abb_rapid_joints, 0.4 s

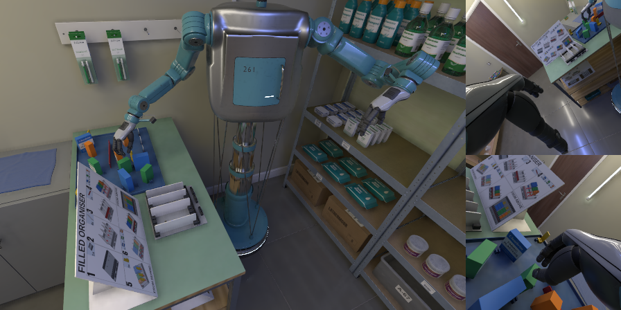R joints -46 7 46 104 43 -30 -4, 114 -565 127, 13 -6 -99, 73 -67 14, 14, tips 15 32 124, 21 61 125, 5 62 126. L joints 30 58 -9 106 92 -90 -37, 400 329 422, 0 0 -100, -42 91 0, 96, tips 15 12 123, 21 -106 124, 4 -106 125. Torso joints 568. Base. Camera 1044 -264 857, -76 15 -63, 14 99 6
T_ROB_R: MoveAbsJ [-45.5,7.4,46.3,103.6,42.9,-30.0,-4.5], vmax, fine, tool0;
T_ROB_R: g_MoveTo 14.1;
T_ROB_R: Set_thumb [14.6,32.2,124.3];
T_ROB_R: Set_index [21.2,61.0,125.1];
T_ROB_R: Set_middle [4.7,61.7,125.7];
T_ROB_L: MoveAbsJ [29.8,58.5,-8.7,106.2,92.2,-90.2,-37.4], vmax, fine, tool0;
T_ROB_L: g_MoveTo 96.0;
T_ROB_L: Set_thumb [15.2,12.0,123.1];
T_ROB_L: Set_index [21.2,-105.7,124.2];
T_ROB_L: Set_middle [4.1,-106.2,125.3];
Set_torso [567.7];
Set_base [0.0,0.0,0.0];

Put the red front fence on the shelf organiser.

T_ROB_R: MoveAbsJ [-36.8,5.2,62.8,95.5,28.3,-40.0,10.0], vmax, fine, tool0;
T_ROB_R: g_MoveTo 14.8;
T_ROB_R: Set_thumb [14.6,32.0,124.3];
T_ROB_R: Set_index [21.2,61.1,125.1];
T_ROB_R: Set_middle [4.7,61.7,125.6];
T_ROB_L: MoveAbsJ [29.8,58.4,-8.7,106.2,92.2,-90.3,-37.4], vmax, fine, tool0;
T_ROB_L: Set_thumb [15.1,11.9,123.1];
T_ROB_L: Set_index [21.2,-105.6,124.3];
T_ROB_L: Set_middle [4.1,-106.1,125.3];
